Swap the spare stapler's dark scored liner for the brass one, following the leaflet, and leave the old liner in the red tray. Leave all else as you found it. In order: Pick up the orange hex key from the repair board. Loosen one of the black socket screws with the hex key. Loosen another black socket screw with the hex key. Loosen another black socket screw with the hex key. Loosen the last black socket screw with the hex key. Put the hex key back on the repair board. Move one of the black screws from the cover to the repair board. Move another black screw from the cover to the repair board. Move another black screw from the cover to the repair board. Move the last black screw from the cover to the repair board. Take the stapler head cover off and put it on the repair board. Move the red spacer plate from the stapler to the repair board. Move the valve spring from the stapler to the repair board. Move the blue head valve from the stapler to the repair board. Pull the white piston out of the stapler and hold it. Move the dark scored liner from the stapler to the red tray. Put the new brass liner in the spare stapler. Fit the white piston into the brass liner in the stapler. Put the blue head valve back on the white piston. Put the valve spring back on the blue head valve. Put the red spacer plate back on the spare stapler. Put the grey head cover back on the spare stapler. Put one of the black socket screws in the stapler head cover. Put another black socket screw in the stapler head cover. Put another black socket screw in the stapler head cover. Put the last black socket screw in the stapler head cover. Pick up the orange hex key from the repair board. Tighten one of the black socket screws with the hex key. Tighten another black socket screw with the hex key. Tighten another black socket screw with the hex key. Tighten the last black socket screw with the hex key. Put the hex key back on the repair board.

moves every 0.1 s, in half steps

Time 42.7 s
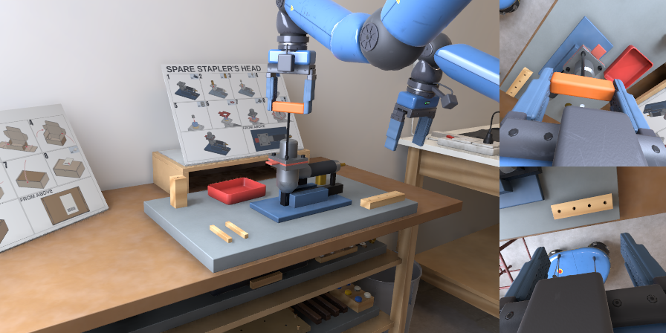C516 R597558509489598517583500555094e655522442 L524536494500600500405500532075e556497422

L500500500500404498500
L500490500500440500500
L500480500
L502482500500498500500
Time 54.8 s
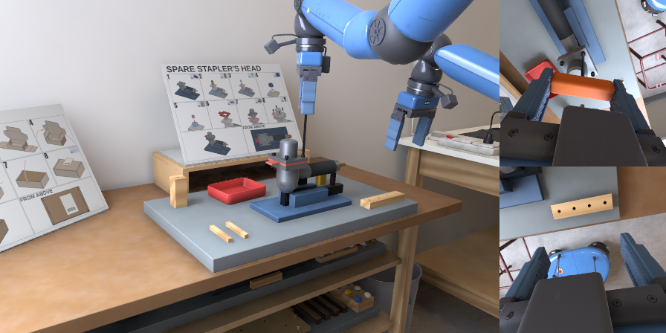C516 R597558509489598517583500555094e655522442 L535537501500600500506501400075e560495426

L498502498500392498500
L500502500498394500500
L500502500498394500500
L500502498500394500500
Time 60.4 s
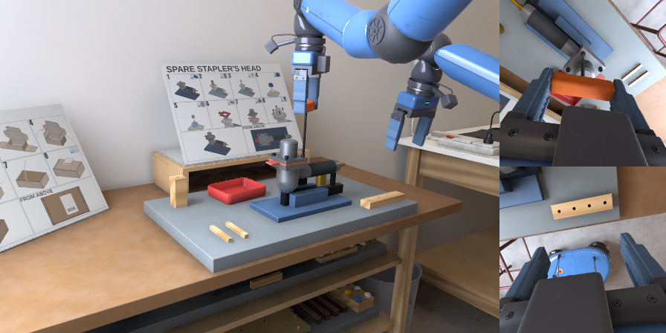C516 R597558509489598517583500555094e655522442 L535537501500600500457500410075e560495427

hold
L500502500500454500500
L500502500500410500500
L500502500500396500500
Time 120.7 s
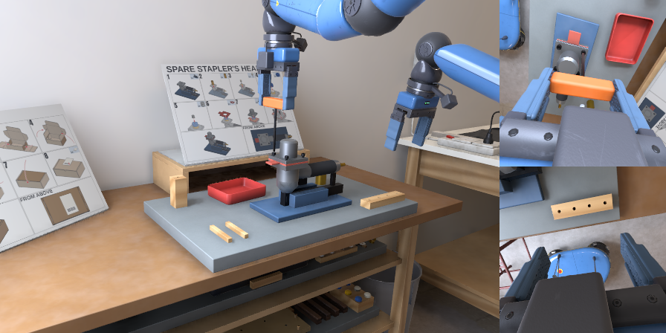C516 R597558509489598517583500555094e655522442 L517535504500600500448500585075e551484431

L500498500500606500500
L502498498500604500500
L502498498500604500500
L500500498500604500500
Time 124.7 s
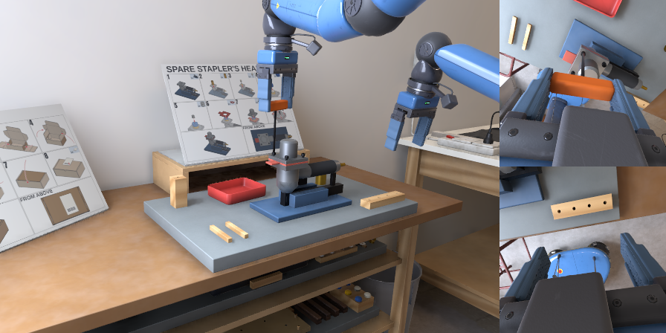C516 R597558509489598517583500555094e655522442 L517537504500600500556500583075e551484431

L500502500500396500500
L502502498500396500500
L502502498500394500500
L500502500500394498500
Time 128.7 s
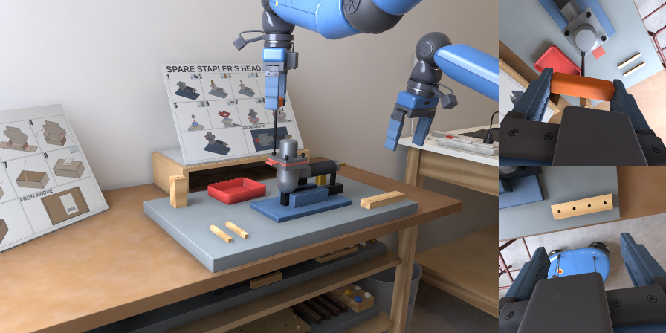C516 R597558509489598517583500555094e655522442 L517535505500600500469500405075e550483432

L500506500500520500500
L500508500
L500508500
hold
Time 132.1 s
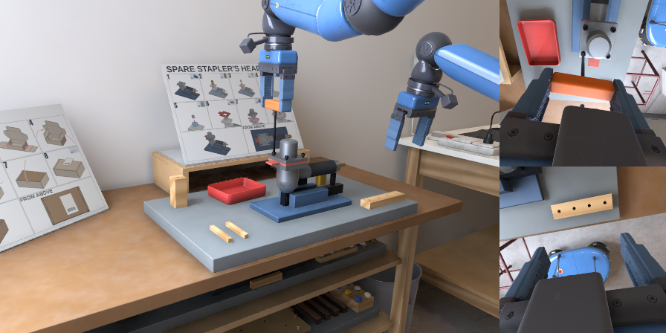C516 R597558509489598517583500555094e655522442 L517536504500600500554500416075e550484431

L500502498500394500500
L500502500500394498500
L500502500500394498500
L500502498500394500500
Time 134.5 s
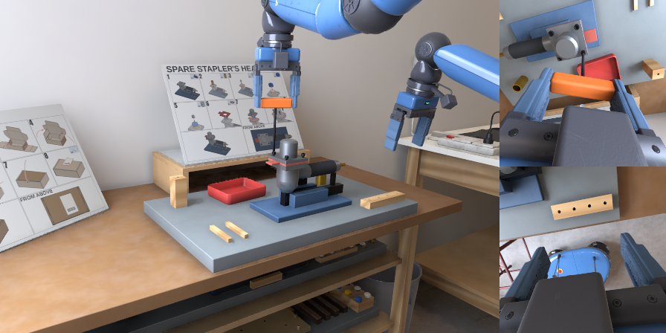C516 R596558509489598517583500555094e655522442 L517535505500600500400500492075e550483432

L502498496500602500500
L500498498500604500500
L500498500500604500500
L500500500500604500500
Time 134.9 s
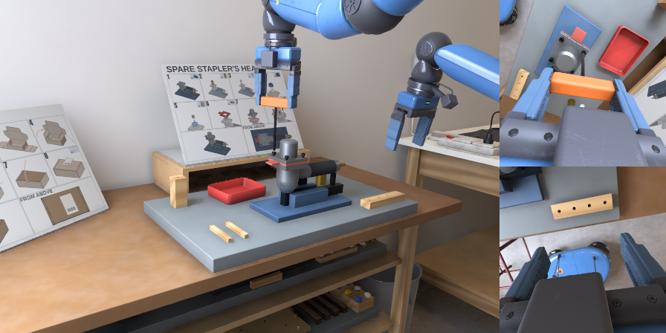C516 R597558509489598517583500555094e655522442 L517535504500600500425500566075e550484432

L500500500500604500500
L502500498500604500500
L502498498500604500500
L500498498500606500500
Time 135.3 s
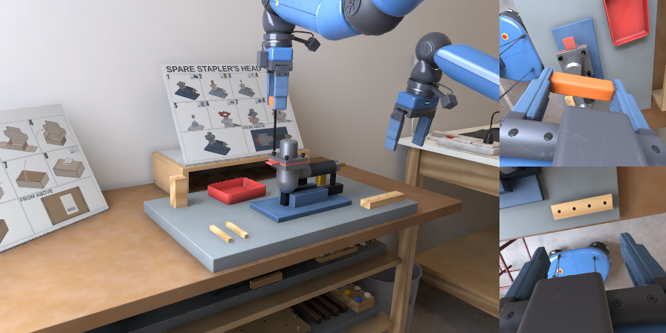C516 R597558509489598517583500555094e655522442 L518535504500600500496500600075e550484432

L500498500500606500500
L500500500500604500500
L500500500500604502500
L498498498500606502500
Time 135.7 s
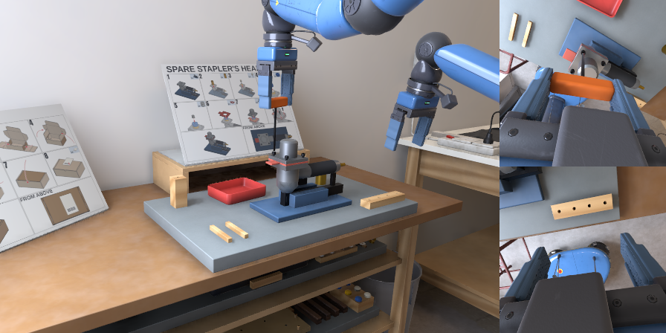C516 R597558509489598517583500555094e655522442 L517535504500600500570500572075e551484432

L500498498500606500500
L500500500500604500500
L500500500500604500500
L500498500500604500500
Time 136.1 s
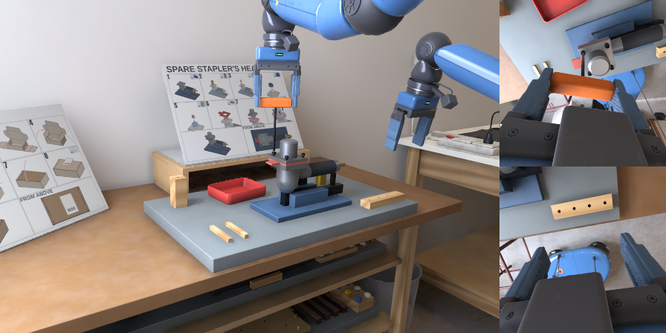C516 R597558509489598517583500555094e655522442 L517535504500600500600500498075e550484432

L500498500500604502500
L500498500500604502500
L500500500500606500500
L500500500500604500500
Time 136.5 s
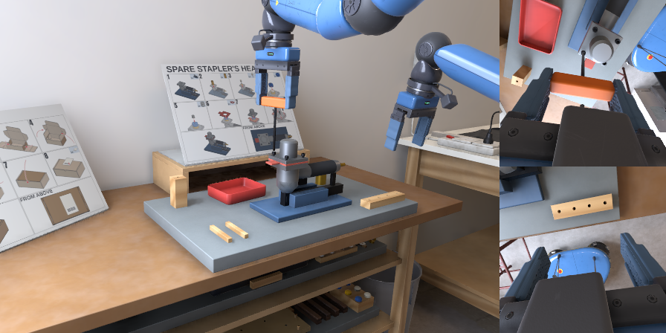C516 R597558509489598517583500555094e655522442 L517535504500600500567500426075e550484432

L500498500500604500500
L502498500500606502500
L502498500500606502500
L502500500500598500500
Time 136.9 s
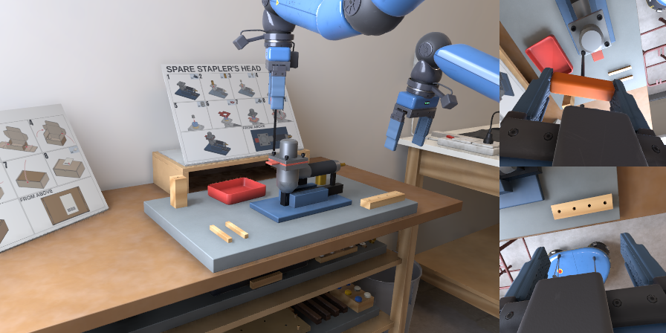C516 R597558509489598517583500555094e655522442 L517535504500600500492500400075e551484432

L500504500500560500500
L500506500
L500508500500502500500
L500506500
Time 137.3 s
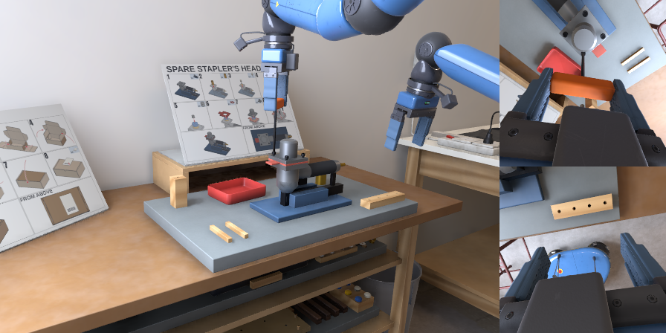C516 R597558509489598517583500555094e655522442 L517536504500600500466500406075e550484432

L500504500
hold
hold
L500502500500456500500
L500502500500412500500
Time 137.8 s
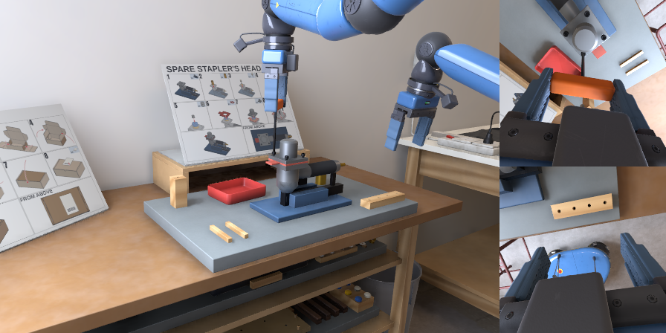C516 R597558509489598517583500555094e655522442 L517536504500600500479500402075e550484432

L500502498500398500500
L500502498500398500500
L500502498500398500500
L500502498500396500500
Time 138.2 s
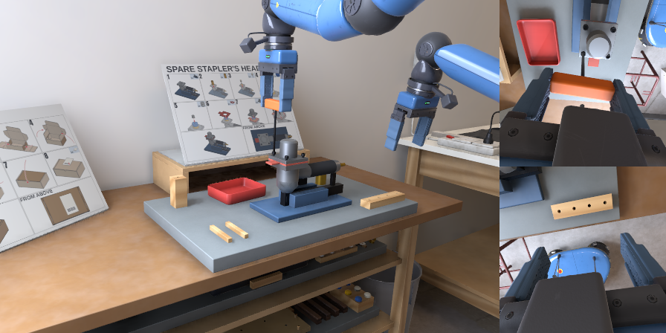C516 R597558509489598517583500555094e655522442 L517536504500600500555500416075e550484432

L500502498500398500500
L500502500500398498500
L500502500500398498500
L500502498500398500500
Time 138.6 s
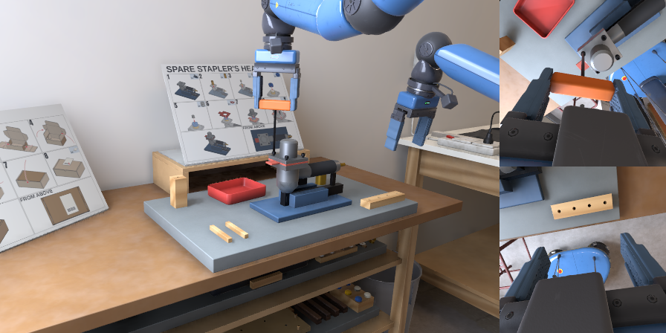C516 R597558509489598517583500555094e655522442 L517536504500600500598500481075e550484432

L500502498500398500500
L500502500500398500500
L502502500500398500500
L502502500500398500500
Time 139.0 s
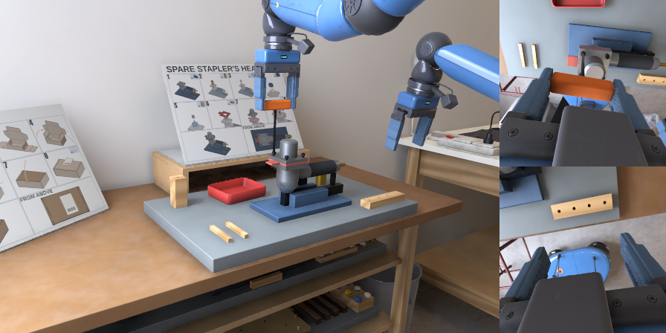C516 R597558509489598517583500555094e655522442 L517536504500600500583500556075e551484431

L500502500500398498500
L500502500500398498500
L500502498500398500500
L502502500500398500500
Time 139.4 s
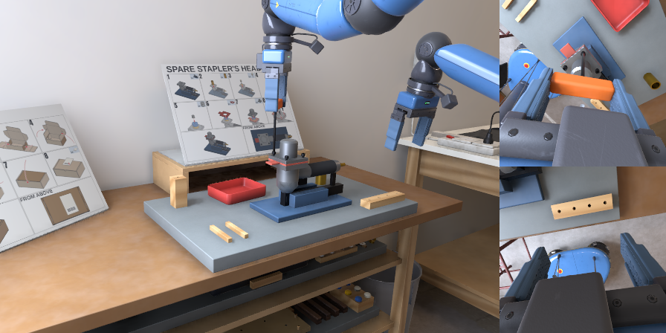C516 R597558509489598517583500555094e655522442 L517536504500600500518500598075e550484432

L502502500500396500500
L500502500500398500500
L500502500500398498500
L500502500500398498500
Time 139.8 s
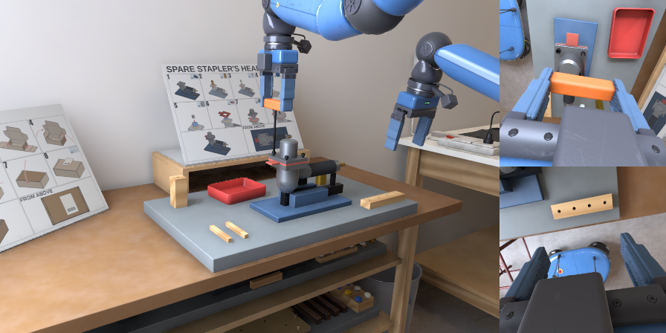C516 R597558509489598517583500555094e655522442 L517536504500600500442500582075e550483432

L500502500500398500500
L502502500500398500500
L500502500500398500500
L500500500500406500500
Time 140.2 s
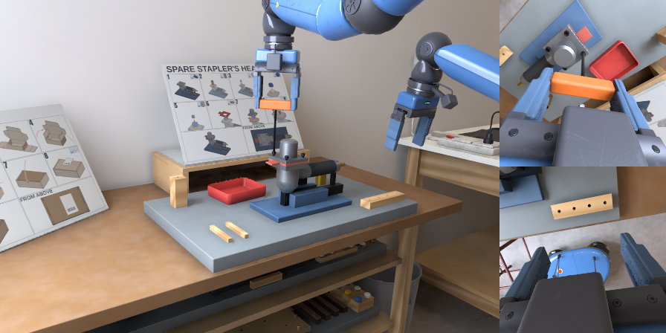C516 R597558509489598517583500555094e655522442 L517536504500600500401500516075e550483432

L500490500500442500500
L500480500500480500500
L500482500
hold
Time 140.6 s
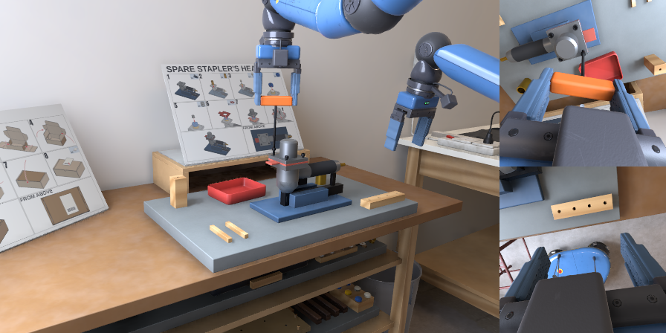C516 R597558509489598517583500555094e655522442 L517534505500600500401500490075e550483432

hold
hold
L500504500
L500510500
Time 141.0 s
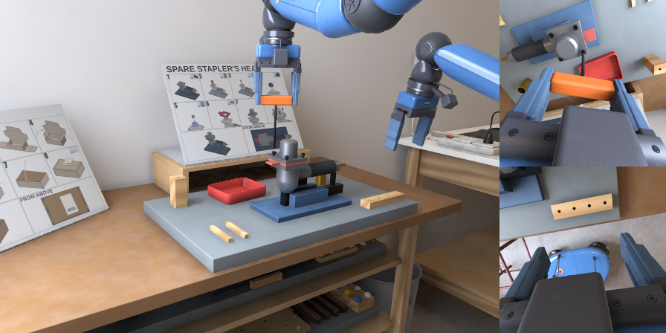C516 R597558509489598517583500555094e655522442 L517534505500600500401500490075e550483432

L500510500
L502508500
L502506498
L500506498500502500500
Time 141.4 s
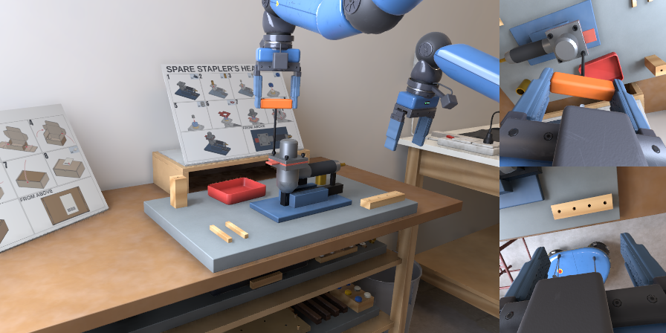C516 R597558509489598517583500555094e655522442 L517536505500600500401500490075e551483432

L500506500500506500500
L500506500500508500500
L500506500500510498500
L500506500500510498500
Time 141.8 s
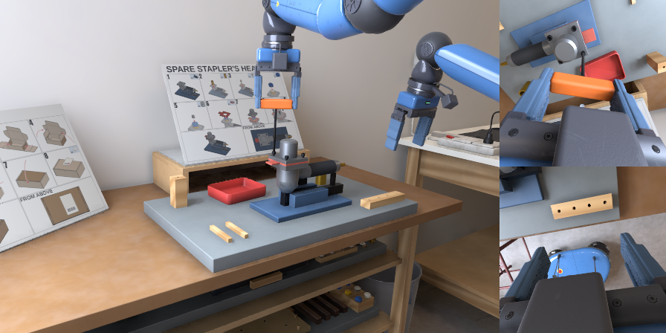C516 R597558509489598517583500555094e655522442 L517536504500600500400500496075e550483432

L500500500
L502494500500502500500
L502488500
L502482500
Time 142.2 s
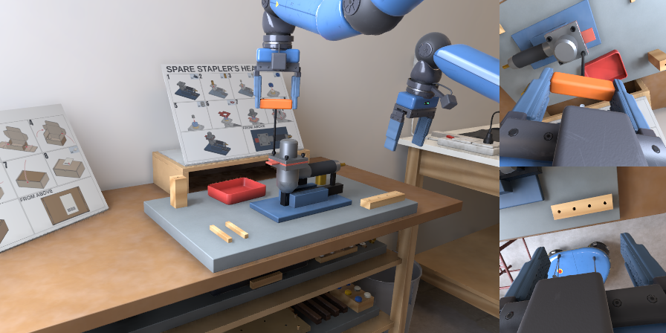C516 R596559509489598516583500555094e655522442 L517536505500600500400500498075e551484432

L502480498
hold
hold
hold
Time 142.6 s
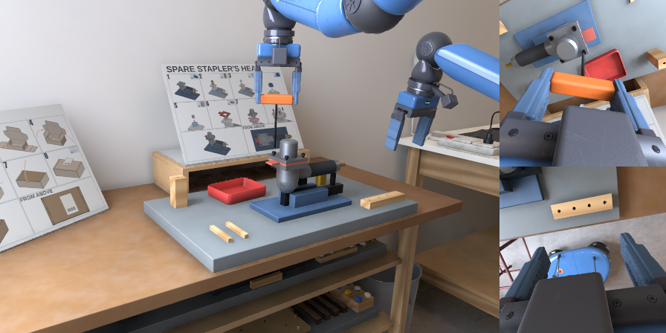C516 R597558509489598517583500555094e655522442 L518533504500600500400500498075e550483432

L498502502
hold
B502500500
B505500500
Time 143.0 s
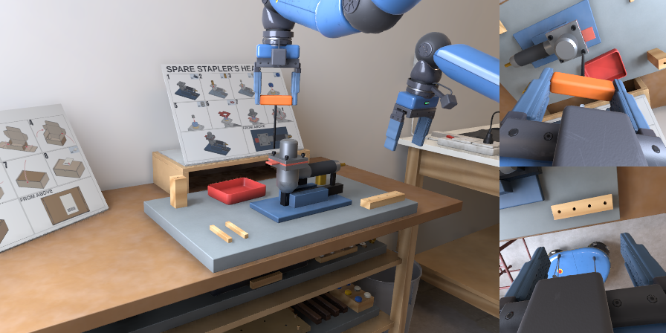C516 R596558509489598517583500555094e655522442 L517533505500600500400500498075e550483432

B508500500
B512500500
B516499500
B520499500
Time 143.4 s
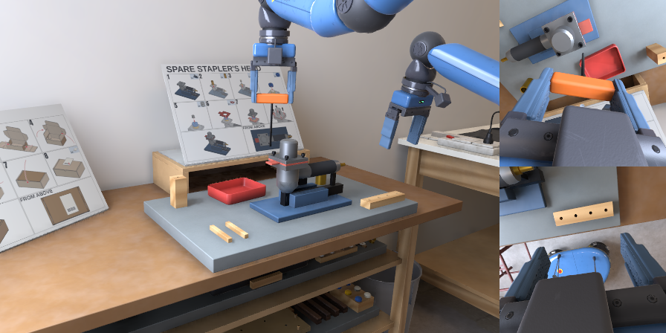C516 R594558513489598517583500555094e652522446 L515533509500600500400500498075e547483437

B523499500
B525499499
B527499499
B529500500
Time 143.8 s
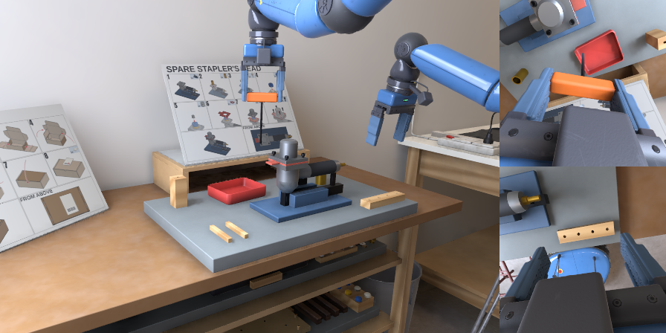C516 R588558523489598517583500555094e646522456 L509533519500600500400500498075e541483446

B531499500
B531499500
B531499500
B531499500
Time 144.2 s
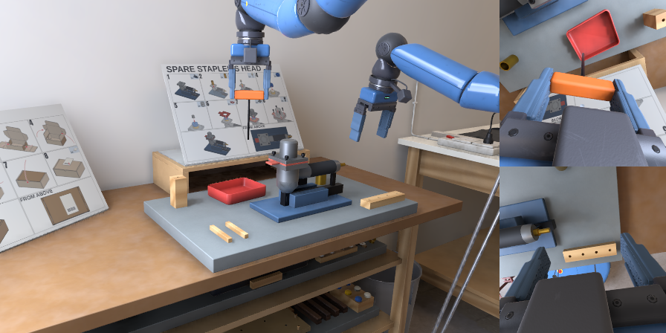C516 R580558535489598517583500555094e638522467 L501533530500600500400500498075e534483458

B530499499
B528500499
B525500500
B522499500
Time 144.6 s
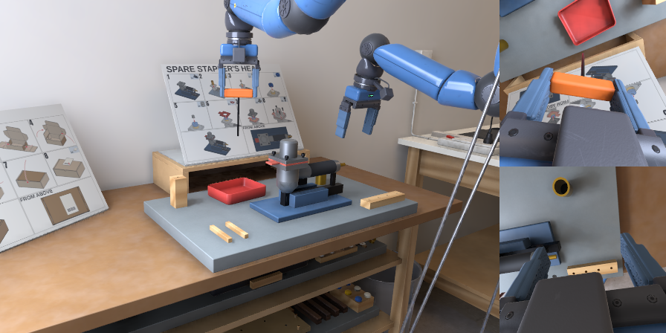C516 R573559545489598516583500555094e631522478 L494534541500600500400500498075e527483468

B520499500
B516499500
B512500500
B508500500
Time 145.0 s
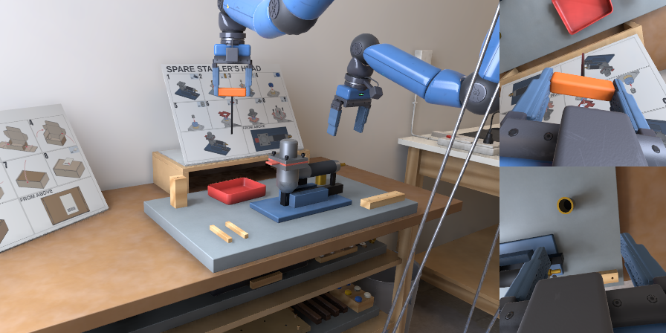C516 R569559552489598516583500555094e627522484 L490534548500600500400500498075e523483475

B504500500
hold
hold
hold
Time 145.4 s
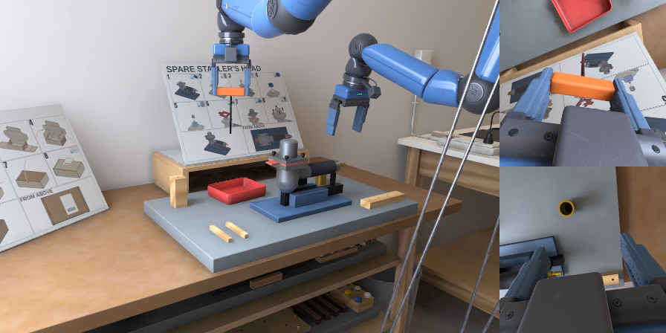C516 R569558552489598517583500555094e627522485 L489533548500600500400500498075e522483475

hold
hold
L500500502500506500500
L500500500500540500500
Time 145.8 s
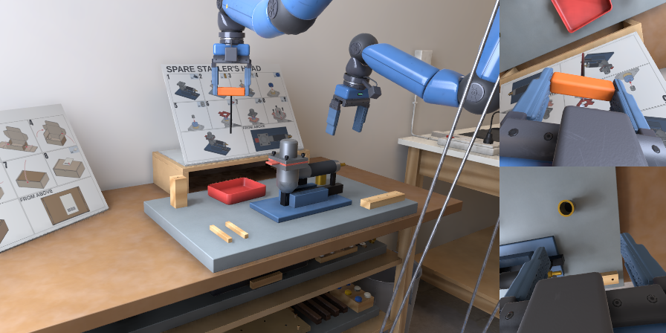C516 R569558552489598517583500555094e627522485 L490533548500600500400500500075e522483475

L502498498500574500500
L502496498500588500500
R499498494 L502498498500590500500
R493494471498494498500 L500500498500590500500
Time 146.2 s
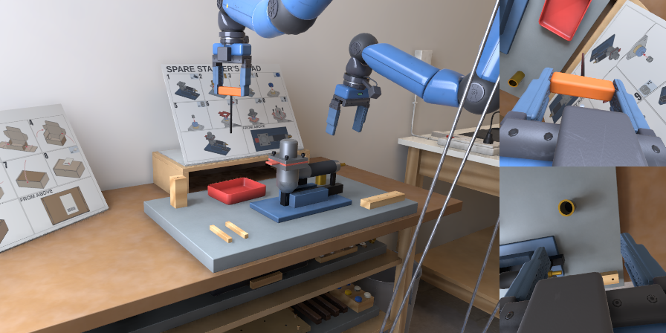C516 R569558552489598517583500555094e627522485 L490533548500600500420500559075e522483475

R484490443498486496488 L500500498500592500500
R473492418495476494500 L500498498500592500500
R465494401493468493460 L500498498500590500500
R457496396493466491460 L500498498500590500500
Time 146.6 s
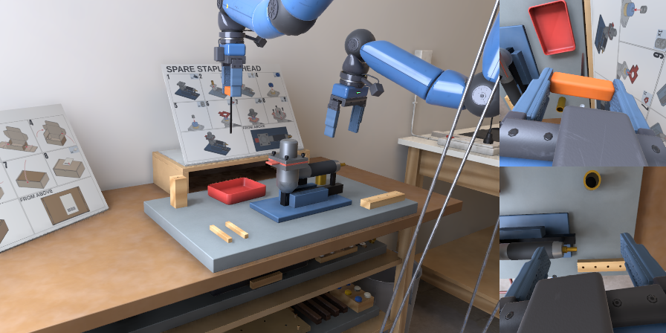C516 R563557535491599512573499569094e627523480 L490533548500600500478500597075e522483475

R449498401493466491460 L498500496500586500500
R440500408491464491500 L488502479502560502500
R432502413491464493500 L473506459502532502500
R425506419491466493500 L464514443502526504500
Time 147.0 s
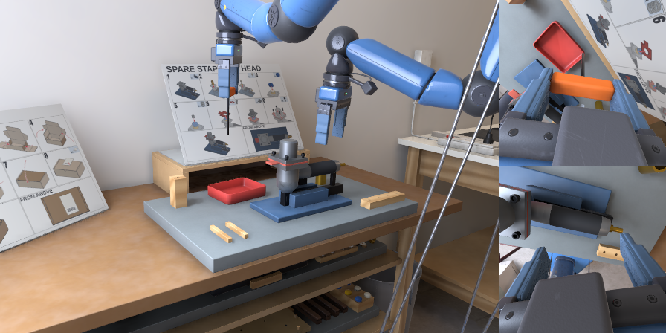C516 R550557514495600505551498586086e621522477 L487534543499600501524499597075e522488471

R424508426493468493460 L459518436503530506500
R436512444495476494460 L459520434503532506500
R454516463496484496467 L459520434503534506500
R476510482 L461522436503534506500
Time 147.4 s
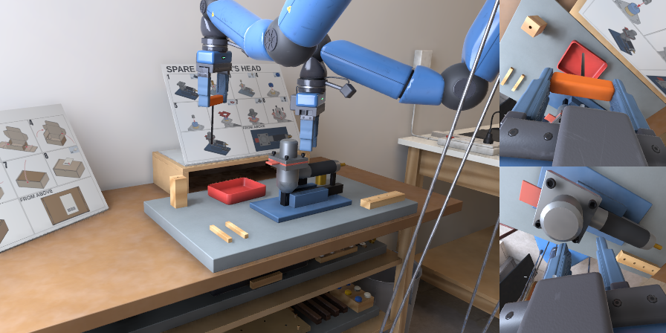C516 R536560501500600500534499594028e611519477 L477538529496600505548498588075e521499460

L461524438503534506500
R502500500 L461526440503534506500
L461526440503534506500
L461528438503534508500
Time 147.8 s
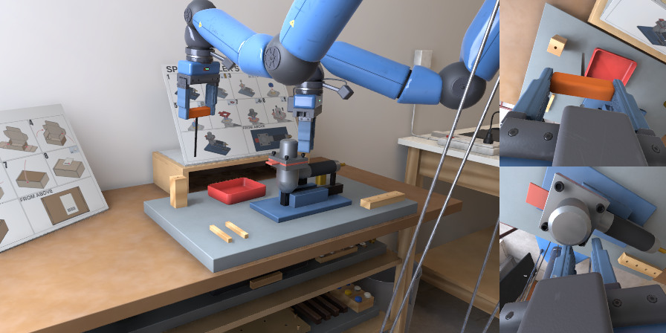C516 R536560501500600500534500594024e610519477 L469544515493599509570498572075e520507449

L461530440503534506500
L468532449502526504500
L478528462502516504500
L488516481500508504500
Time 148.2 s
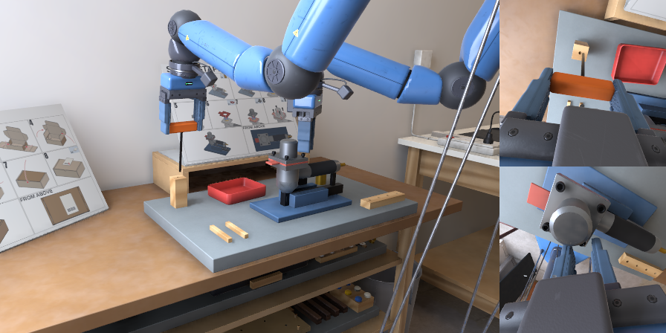C516 R535560500500600500534500594024e610519477 L461551503492599513583500556075e520511440

L498504496
L502500500500502500500
hold
hold
